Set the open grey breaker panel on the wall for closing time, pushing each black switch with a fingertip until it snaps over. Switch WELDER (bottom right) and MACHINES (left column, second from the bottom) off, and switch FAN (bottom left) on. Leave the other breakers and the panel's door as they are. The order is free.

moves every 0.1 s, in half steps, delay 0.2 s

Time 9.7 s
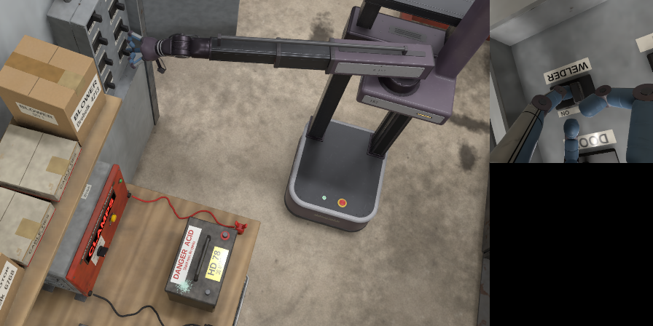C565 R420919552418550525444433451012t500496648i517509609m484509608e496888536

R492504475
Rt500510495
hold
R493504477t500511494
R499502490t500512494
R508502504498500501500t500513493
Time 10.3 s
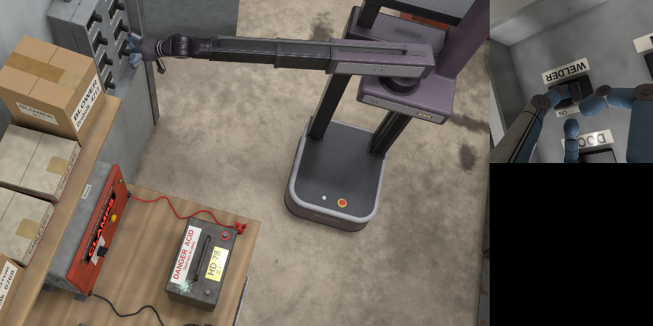C565 R420919552418550526444434450013t500495649i517509609m484509608e495888535

R526500502t500513493
R542496493497502503500t500513493
R543480476488500514500
R527466458479500525500
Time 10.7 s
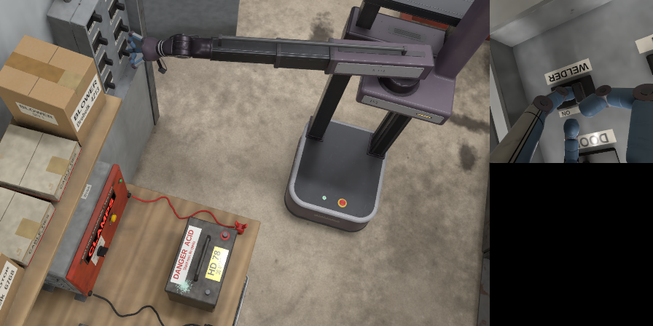C565 R422920553417550525444433451009t500500647i517509609m484509608e497888536

R505456450472498532500t500505497
R492454454471500534500t500494503
R486452456468498533500t500491505
R485450452468498533500
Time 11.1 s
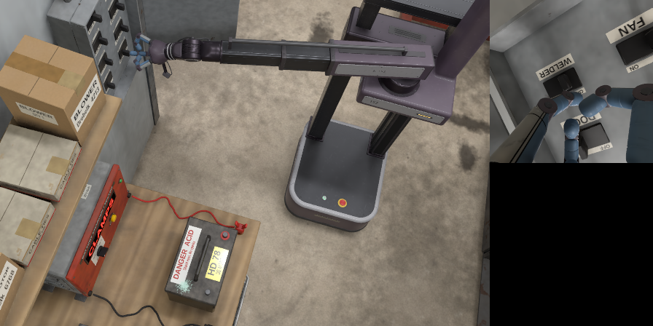C565 R426914546411541520454421460015t500509642i517509609m484509608e505888534

R485450450466496532500
R484450448466494532500
R483448447465492530500
R482448443467490529500
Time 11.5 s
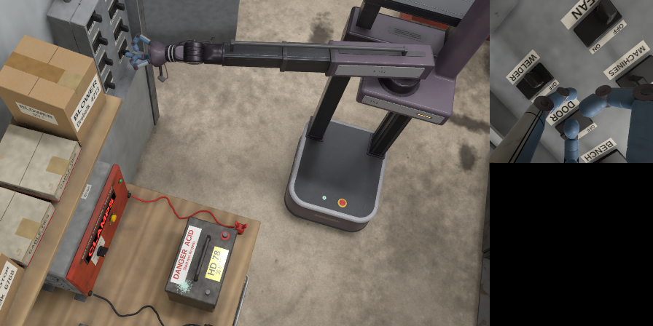C565 R423905538404527512471407477010t500501646i517509609m484509608e507888531

R472450450471490528500
R462454457476490524500
R455464468485492519500
R456476474493494513500
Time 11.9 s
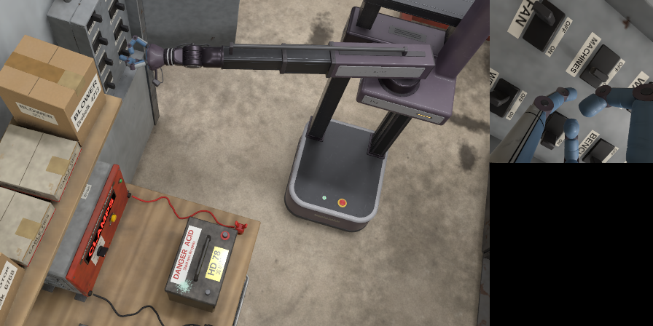C565 R419896529401512503488401495010t500501646i517509609m484509608e506888528

R466486473498496507500
R480494469501496504500
R487498466501496502500
R490498461
